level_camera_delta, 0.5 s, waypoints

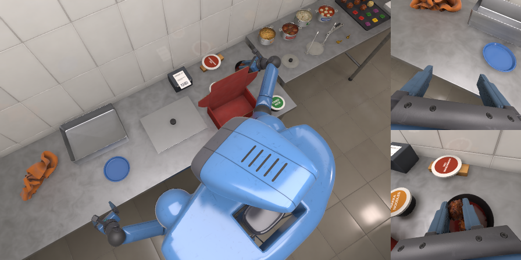R 263 1403 1020, -66 64 38, 50 0 87, 30. L -489 1388 146, -55 64 54, 70 0 72, 94. Base. Camera 1496, -2 92 39, 100 2 0

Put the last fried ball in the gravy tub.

R501533500500500500498 L500500500 B500500500
